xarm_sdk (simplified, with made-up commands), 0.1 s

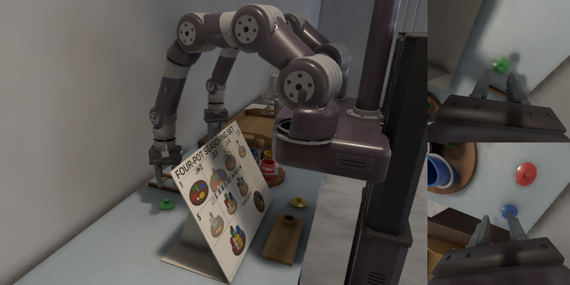R 487 -307 109, -1 0 -100, 80 60 -1, 38. L 475 98 93, -1 0 -100, 93 37 -1, 38. Base. Camera -21 843 582, 38 -85 -37, -91 -41 1
right.set_servo_cartesian([486.9, -307.5, 109.1, -179.5, -0.6, 126.7])
right.set_gripper_position(348)
left.set_servo_cartesian([475.5, 97.7, 92.6, -179.3, -0.5, 112.0])
left.set_gripper_position(342)
base.move(0.0, 0.0, 0.0)

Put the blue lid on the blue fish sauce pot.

right.set_servo_cartesian([520.9, -312.6, 81.9, -179.8, -0.2, 126.7])
left.set_servo_cartesian([480.1, 96.0, 66.1, -179.7, -0.1, 112.0])
base.move(-0.2, 0.0, 0.0)
